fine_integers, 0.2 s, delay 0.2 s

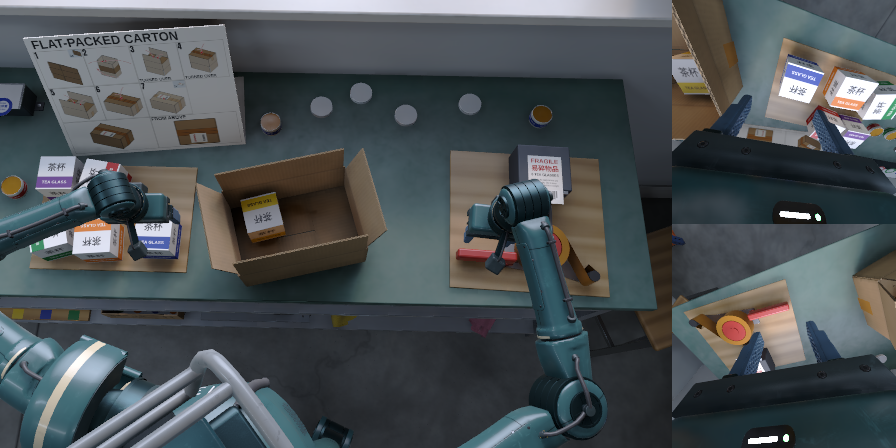R 544 -274 259, 1 1 -100, -24 97 1, 60. L 368 348 215, 12 6 -99, -37 93 2, 86. Base. Camera 171 -113 1265, 28 11 -95, 35 -94 0
54352,-27371,25860,-3709,31051,208,6038,36830,34761,21456,-5722,29602,602,8564,0,0,0

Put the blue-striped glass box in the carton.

54405,-27393,25847,-3710,31053,196,6038,34869,37651,15131,-5173,29718,562,8564,2,-3,-1
